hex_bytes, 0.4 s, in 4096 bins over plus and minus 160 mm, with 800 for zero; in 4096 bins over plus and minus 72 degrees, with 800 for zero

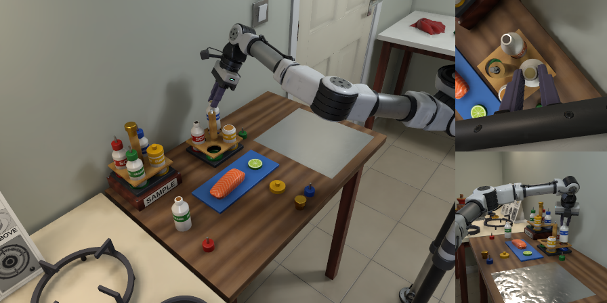R -77 575 1002, -45 88 -15, -31 1 95, 20. Base. Camera 735, -3 62 79, 100 5 0

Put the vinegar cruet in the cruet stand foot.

7F67FB83180D7FD7EBE78800800800
